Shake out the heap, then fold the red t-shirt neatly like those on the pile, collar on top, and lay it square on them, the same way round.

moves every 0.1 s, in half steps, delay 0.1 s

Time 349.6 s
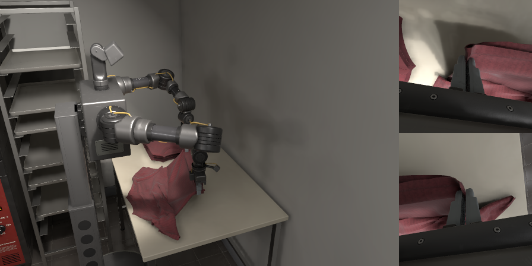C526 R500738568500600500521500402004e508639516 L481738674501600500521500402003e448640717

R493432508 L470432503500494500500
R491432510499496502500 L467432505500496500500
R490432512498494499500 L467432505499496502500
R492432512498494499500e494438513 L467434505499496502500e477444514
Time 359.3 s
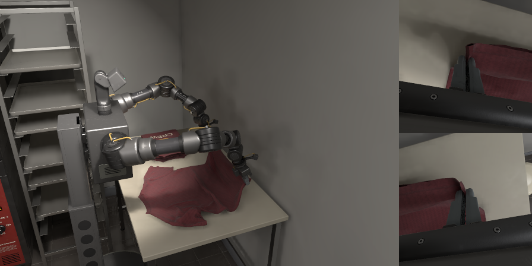C526 R564745595535593514537500407004e509652538 L523745695534593515537501407003e450651711

R537558516502500494500 L537558517502500494500
R537558516502500492500 L535556517502500494500
R535558515504500493500 L533558514502500492500
R533560514504500493500 L534560512502500492500e513564485
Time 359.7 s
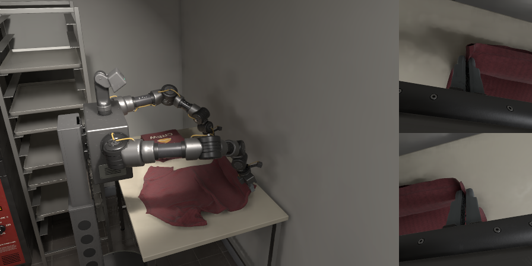C526 R572758599539591515537500407004e511665544 L531758699538591516538500407003e454663708

R531556514 L532556512502500494500
R524544511501500496500 L524544511503500497500
R515526507501500496500e495536509 L515526507503500497500
R504512501e498520501 L504512501
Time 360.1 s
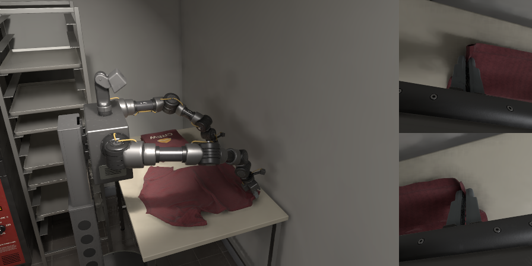C526 R578769601542589517537500407004e510676551 L537769701541589518538501407003e456675704

Re499506498
hold
hold
hold
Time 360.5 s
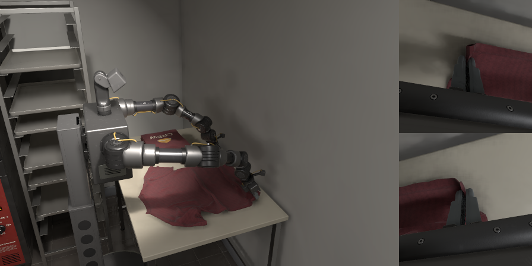C526 R578769601542589517537500407004e510679551 L537769701542589518538501407003e457676703

hold
hold
L498498501
R500500500
hold
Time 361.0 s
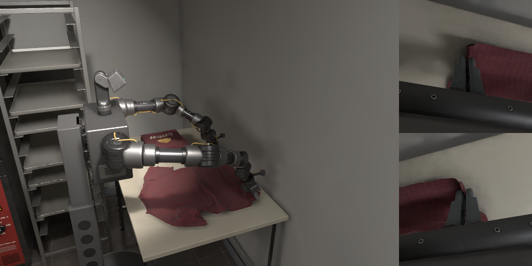C526 R578769601542589517537500407004e510679551 L537769701542589518538501407003e457676703

hold
hold
hold
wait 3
R503502503501498498500 L499504502498498499500
